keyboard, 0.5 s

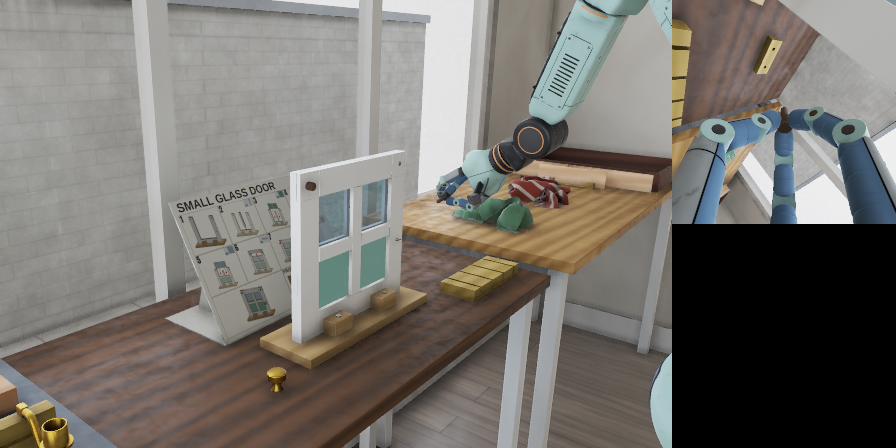R 240 289 1215, -50 59 64, -45 -80 39, 8, tips 0 -12 146, 11 6 146, -10 6 146. Base. Camera 525, 0 28 96, 100 -1 0

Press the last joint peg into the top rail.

> a9 r12 s13 i4 q2 j5 x8
